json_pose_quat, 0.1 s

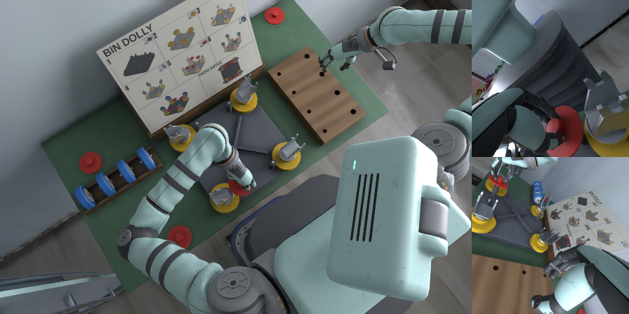R 383 -322 192, 0 1 -100, 59 81 1, 35, tips 13 16 104, 20 63 105, 6 64 105. L 275 71 105, -1 0 -100, 92 38 -1, 15, tips 12 -26 104, 20 -53 105, 5 -53 104. Base. Camera 125 196 1089, 22 -15 -96, -57 -82 0
{"right": {"position": [0.383, -0.322, 0.192], "rotation": [0.002, -0.311, -0.950, -0.006], "gripper": 0.035, "thumb": [0.013, 0.016, 0.104], "index": [0.020, 0.063, 0.105], "middle": [0.006, 0.064, 0.105]}, "left": {"position": [0.275, 0.071, 0.105], "rotation": [0.003, -0.557, -0.831, 0.003], "gripper": 0.015, "thumb": [0.012, -0.026, 0.104], "index": [0.020, -0.053, 0.105], "middle": [0.005, -0.053, 0.104]}, "base": [0.000, 0.000, 0.000]}

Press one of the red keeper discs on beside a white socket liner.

{"right": {"position": [0.382, -0.329, 0.189], "rotation": [0.003, -0.305, -0.952, -0.002], "thumb": [0.013, 0.015, 0.104]}, "left": {"position": [0.275, 0.071, 0.100], "rotation": [0.001, -0.555, -0.832, 0.002], "gripper": 0.001, "thumb": [0.014, -0.042, 0.098], "index": [0.019, -0.045, 0.102], "middle": [0.005, -0.045, 0.101]}}
